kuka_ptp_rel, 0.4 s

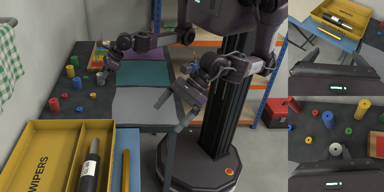R joints -8 0 -14 109 38 -63 -14, 508 -212 828, 56 -12 -82, -22 -97 0, 35. L joints -24 -8 18 136 -34 -63 17, 442 262 933, 71 0 -71, 0 -100 0, 110. Torso joints 757. Base. Camera 773 734 1422, -38 -72 -58, -89 46 1

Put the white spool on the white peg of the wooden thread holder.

R: PTP_REL {A1 1.94, A2 -2.01, A3 -0.88, A4 4.01, A5 12.83, A6 -3.04, A7 -13.62}
R: GRIP(31.7)
L: PTP_REL {A1 -0.08, A2 0.09, A3 -0.14, A4 0.08, A5 0.19, A6 -0.03, A7 -0.04}
